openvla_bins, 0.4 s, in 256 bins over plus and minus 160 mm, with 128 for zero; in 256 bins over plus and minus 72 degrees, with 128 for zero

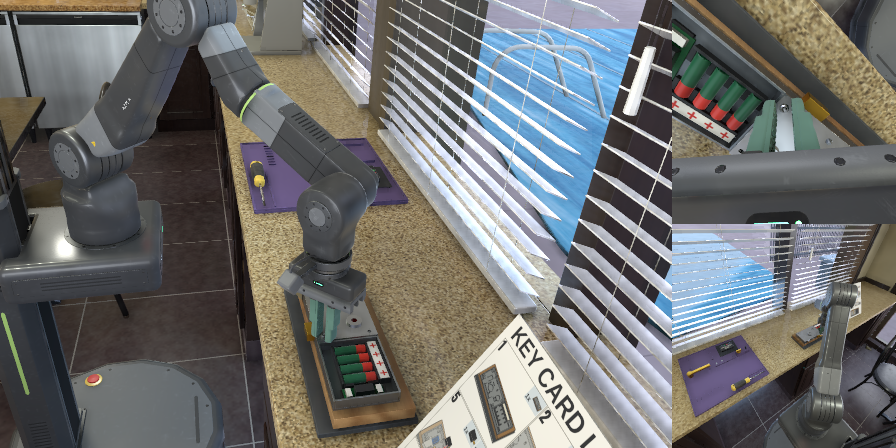R -19 168 908, -5 86 51, -86 -30 42, 14. Base. Camera 1544, 5 -86 -51

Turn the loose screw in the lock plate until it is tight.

128 128 128 132 55 85 33 128 128 128
